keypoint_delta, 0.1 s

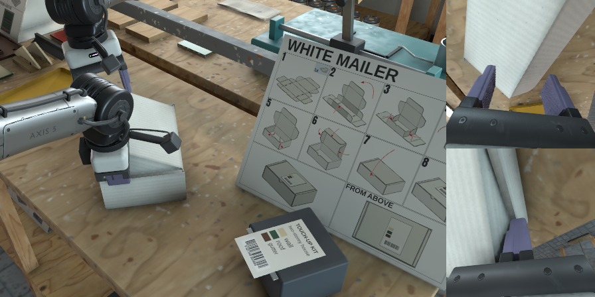R -185 522 583, -2 98 18, 15 18 -97, 0. L -226 439 738, 12 99 2, -92 12 -38, 69. Base. Camera 604, 0 62 79, 100 0 0

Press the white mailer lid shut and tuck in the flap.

R499503500499499504501501496 L497520482503501519512495485 B500500500
